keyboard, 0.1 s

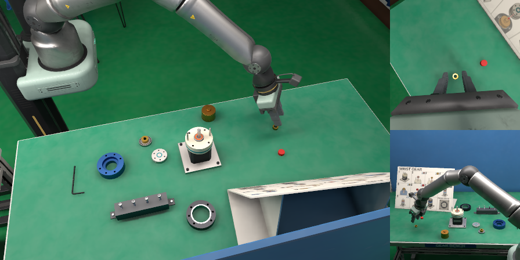R 247 770 640, 41 90 -14, -32 0 -95, 33. Camera 827, -1 79 61, 100 2 0

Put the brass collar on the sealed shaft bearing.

-
